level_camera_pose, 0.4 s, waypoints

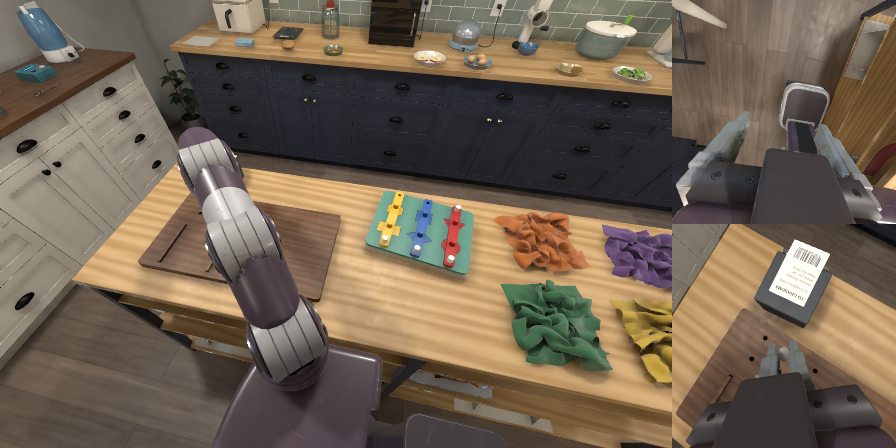R -406 609 686, -25 88 41, 86 0 51, 16. L -415 566 -226, 0 100 0, 21 0 98, 94. Base. Head -78 51. Camera 752, 0 78 62, 100 0 0
R399652421475588541586500551016 L396642194500600500521500598094 B500500500 E500500

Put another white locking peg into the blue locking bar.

R437649420487588546596500527009 L396641194
